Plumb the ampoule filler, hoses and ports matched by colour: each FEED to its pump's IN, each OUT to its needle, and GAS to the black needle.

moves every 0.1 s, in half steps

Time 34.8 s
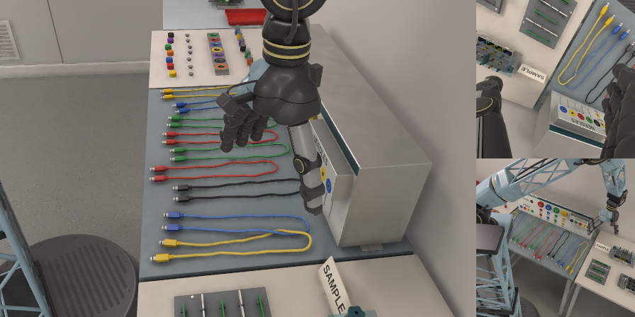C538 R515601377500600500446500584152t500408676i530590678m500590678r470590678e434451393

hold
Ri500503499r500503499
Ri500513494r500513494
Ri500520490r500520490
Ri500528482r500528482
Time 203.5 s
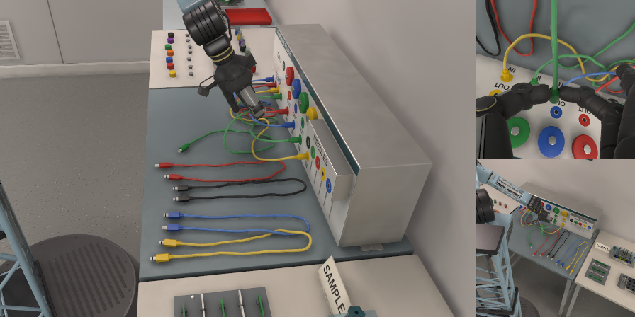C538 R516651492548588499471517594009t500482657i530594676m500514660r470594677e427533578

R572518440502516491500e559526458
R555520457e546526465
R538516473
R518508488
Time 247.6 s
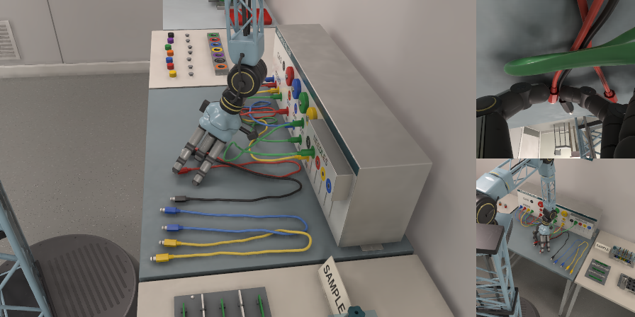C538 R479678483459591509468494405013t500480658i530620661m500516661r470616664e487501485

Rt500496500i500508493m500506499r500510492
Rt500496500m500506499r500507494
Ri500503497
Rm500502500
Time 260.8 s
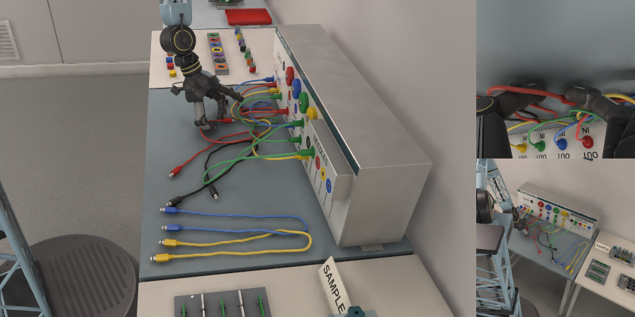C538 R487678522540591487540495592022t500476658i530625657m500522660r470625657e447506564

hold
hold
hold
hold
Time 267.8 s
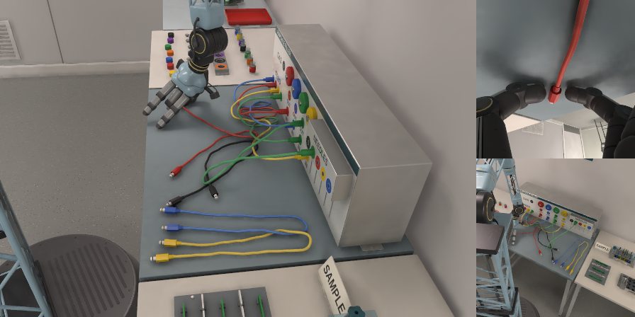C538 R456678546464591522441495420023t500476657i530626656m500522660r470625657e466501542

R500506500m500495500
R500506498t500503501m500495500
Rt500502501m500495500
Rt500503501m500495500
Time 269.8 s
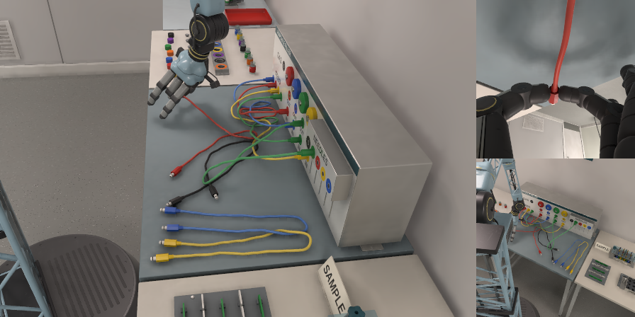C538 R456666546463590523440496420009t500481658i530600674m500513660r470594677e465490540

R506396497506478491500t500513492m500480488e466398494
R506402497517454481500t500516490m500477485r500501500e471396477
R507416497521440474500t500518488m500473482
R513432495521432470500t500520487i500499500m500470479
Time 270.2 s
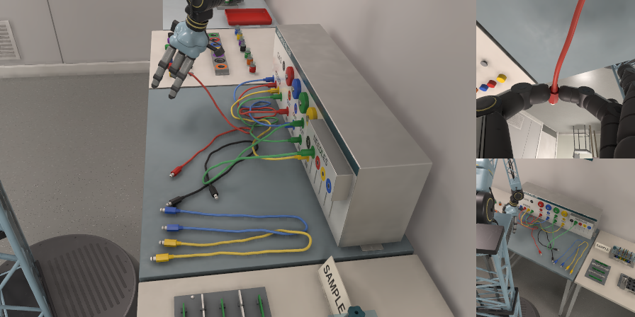C538 R458645545469593522467512406009t500481658i530597676m500513660r470594677e459467535

R517448493521430470500t500522485m500467476
R521456492519430470500t500523484i500499500m500466474
R526462487516428468500t500525483i500499500m500465473
R532466486514424467500
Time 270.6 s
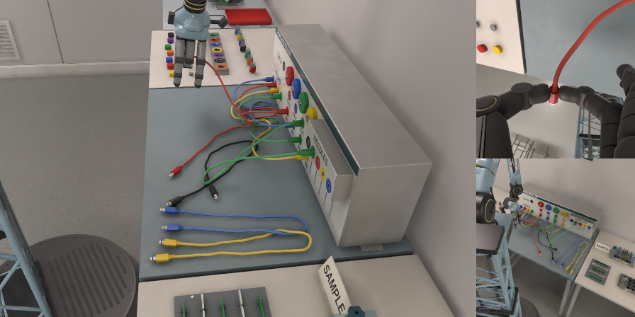C538 R463635543480596522524527407009t500481658i530595676m500513660r470594677e460454521

R536472485512422467500
R540480484510420466500
R539486482508420466500
R541488482506420466500
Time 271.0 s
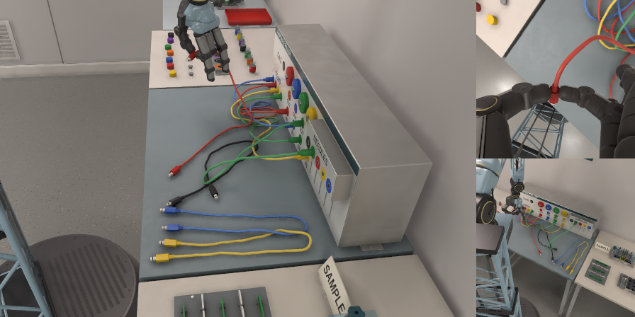C538 R472630540493597521579519441009t500482658i530594676m500514660r470594677e464450504

R540492484504420467500
R540496484500420465500
R541498482498420466500
R541496482496420466500
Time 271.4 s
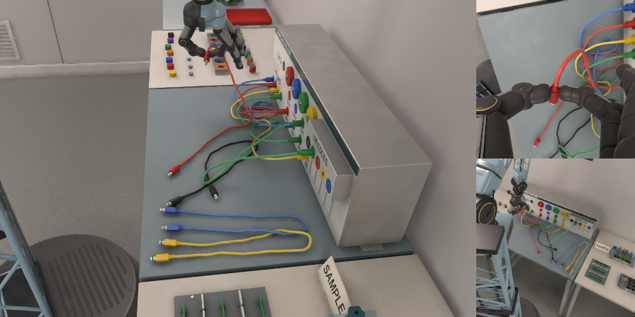C538 R481629536505598521600495500009t500482658i530594676m500514660r470594677e467450492

R539496482494420467500
R539496482489422465500
R541496482485422466500
R542496484484422466500e497500515
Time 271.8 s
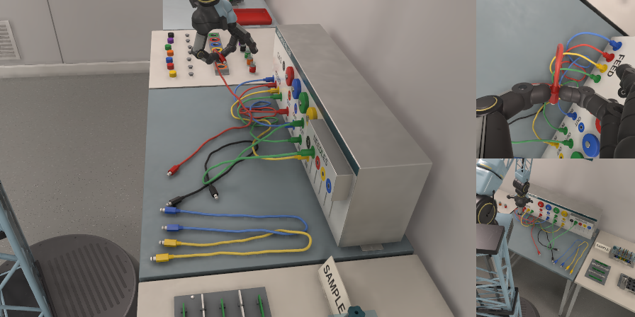C538 R491628532517596521577474558009t500482658i530594676m500514660r470594677e467449491

R545500481481422465500e498502521
R549502479479422465500
R551508480475424466500
R553516480473424466500
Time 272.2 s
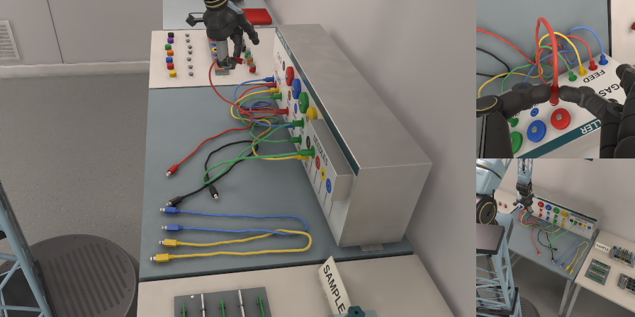C538 R501629528529593520522472593008t500482658i530594676m500514660r470594677e466450497

R557534479474432468500
R562558474477446474500
R563576476485464483500
R554588482492484491500
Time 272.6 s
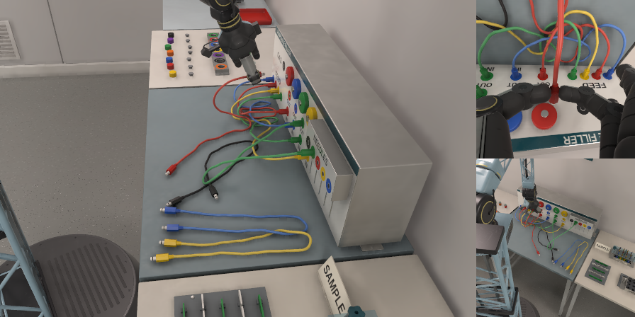C538 R515640523538590520476488596008t500482658i530594676m500514660r470594677e471463506

R538582487e537584503
R525562491e528564497
R515538495e516540497
Re506518499
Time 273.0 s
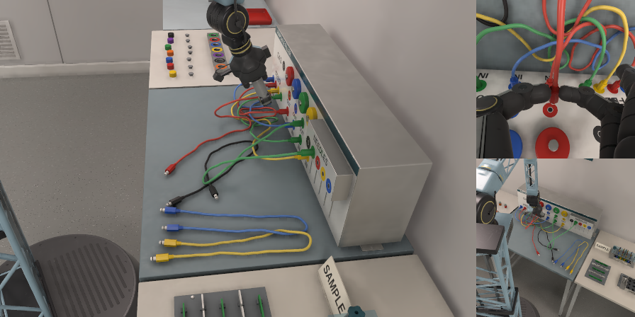C538 R521654521539590520475489596008t500482658i530594676m500514660r470594677e478477505

Rt500523483i500499500m500465475
Rt500520486i500496502m500469480r500497501
Rt500517488i500492503m500474484r500494502
Rt500514491m500479488
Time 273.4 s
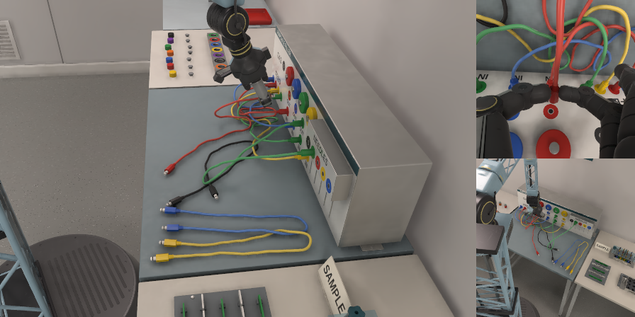C538 R521654521539590520475489596009t500482658i530591678m500514660r470592678e478478505

Rt500512492i500498501m500482491r500497501
Ri500503499r500501499
Ri500505498r500503499
Ri500504498m500482490r500504498
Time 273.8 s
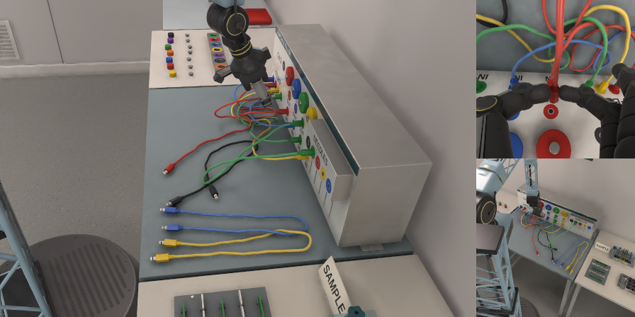C538 R521654521539590520475489596009t500482658i530590678m500514661r470590678e478477505

hold
hold
Ri500502500r500502500
hold
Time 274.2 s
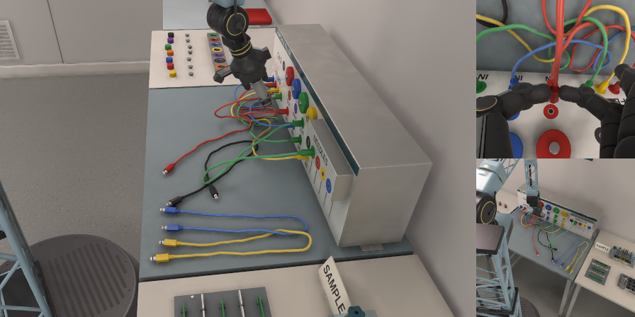C538 R521654521539590520475489596009t500482658i530593677m500514661r470593676e478477505

hold
hold
hold
hold
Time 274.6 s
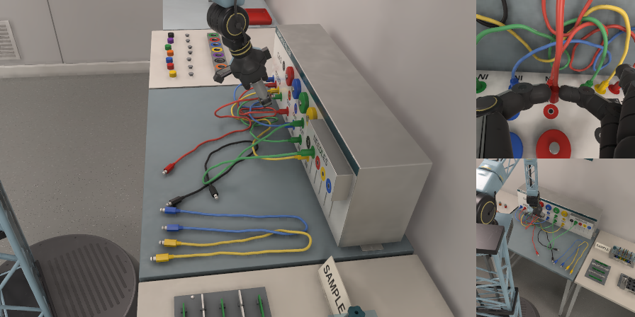C538 R521654521539590520475489596009t500482658i530594677m500514661r470594677e478477505

R521502504499500504500
R543504510500500508500
R547502510t500514491m500480488r500500499
R537500503t500513492m500482490
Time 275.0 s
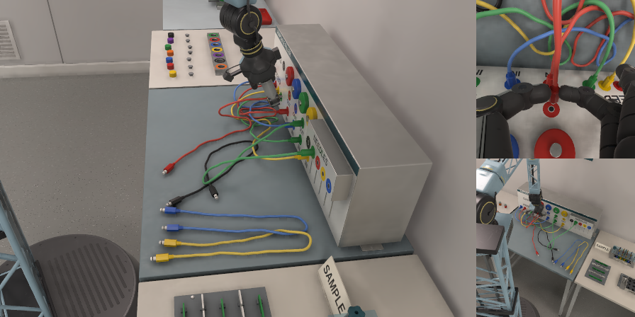C538 R528655522536591519476489596009t500482658i530594677m500514661r470594677e479479501

R523498504
R515498503
R514500501
R513500502
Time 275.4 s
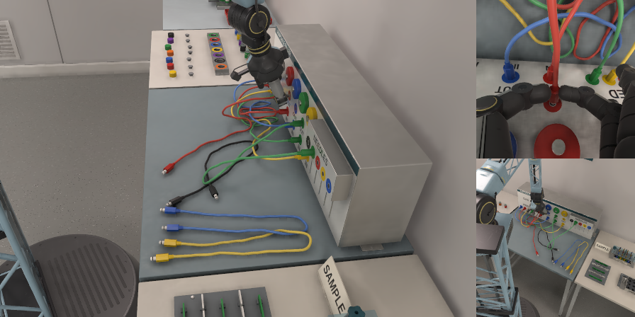C538 R533655523536591520476489596009t500482658i530594677m500514661r470594676e480480500

R513498502
R514498501t500514491m500480488
R521498502t500516490i500500499m500476486
R523498504t500518488m500473482
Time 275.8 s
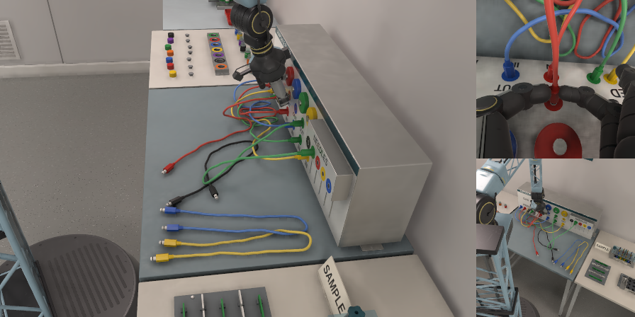C538 R534655523535592520475489596009t500482658i530594677m500514661r470595675e480480499

R522496506t500520486m500470479
Rt500521486i500501500m500466474r500499501
R519498505t500524484m500463470
hold
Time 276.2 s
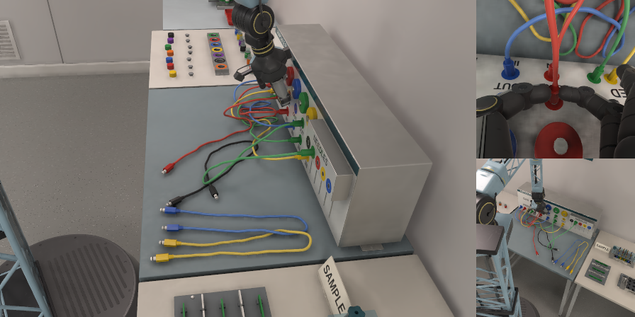C538 R534655523535591520473489596009t500482658i530595676m500514661r470596676e480480498

Rr500508496
Rr500521487
Rt500523484r500522487
R517496505500504500500r500521485
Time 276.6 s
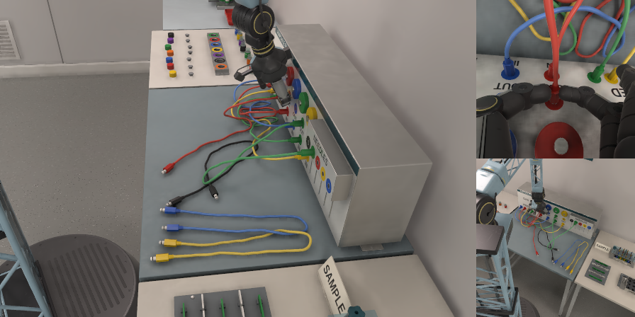C538 R535655523535591520474489596008t500482658i530595676m500514661r470612666e480480498

R517496505r500518485
Rr500510491
Rr500503497
Rr500498502
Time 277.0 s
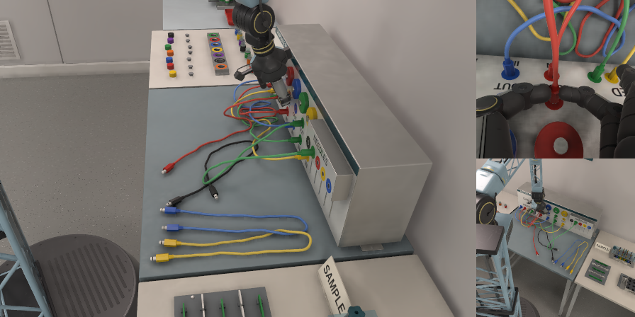C538 R535655523535592519475489596008t500482658i530595676m500514661r470627654e480480498

hold
hold
R511498504t500512493m500478487
R507498503t500499500m500499500r500501499
R502498502m500500501
